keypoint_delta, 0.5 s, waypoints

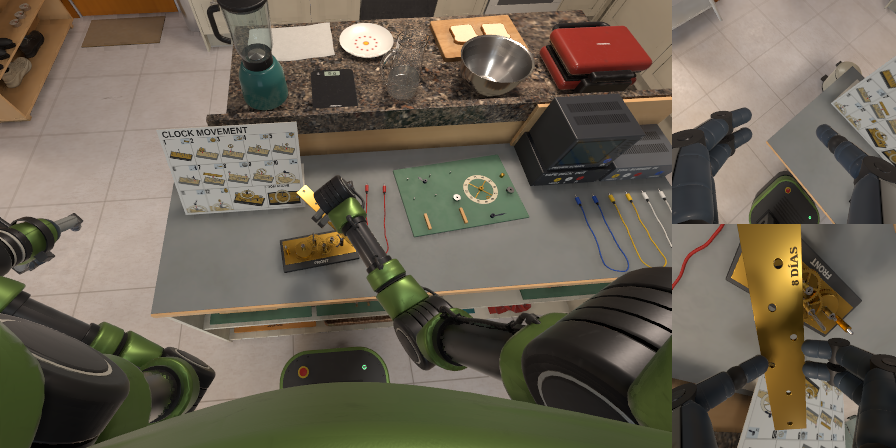R -25 849 454, -30 95 8, -61 -13 -78, 30, tips 0 -23 128, 12 24 131, -12 24 131. L -559 588 253, -41 84 36, 66 0 75, 67, tips 0 43 145, 12 -41 147, -12 -41 147. Base. Camera 1002, 0 90 45, 100 0 0

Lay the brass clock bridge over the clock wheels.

R438512456524505480588519488t500519488i500484493m500484492 L501500500497500497502500504t500501500i500500500m500500500 B500499500
